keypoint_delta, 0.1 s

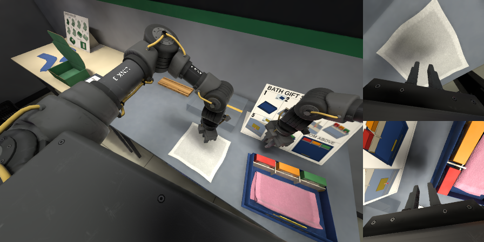R 422 581 284, -1 100 0, 12 0 -99, 22. L 121 581 311, 0 100 0, 12 0 -99, 22. Base. Head 25 54. Camera 683, 0 81 58, 100 0 0

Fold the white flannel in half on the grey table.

R468501493505500515496500486 L478508512494500486507500515 B500500500
